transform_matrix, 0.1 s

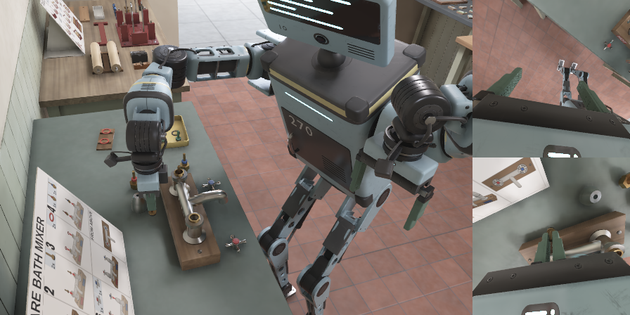R 586 -94 119, 0 1 -100, -48 -88 0, 7. L 339 351 342, 0 0 -100, 0 -100 0, 110. Base. Camera 900 587 850, -51 -60 -62, -79 62 5
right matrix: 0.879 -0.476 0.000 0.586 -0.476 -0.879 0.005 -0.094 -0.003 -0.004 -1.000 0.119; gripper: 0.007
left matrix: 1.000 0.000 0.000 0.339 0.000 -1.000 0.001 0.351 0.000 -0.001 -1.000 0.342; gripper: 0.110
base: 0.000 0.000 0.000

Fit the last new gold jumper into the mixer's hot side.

right matrix: 0.880 -0.476 -0.003 0.559 -0.476 -0.880 0.005 -0.056 -0.005 -0.003 -1.000 0.151; gripper: 0.006
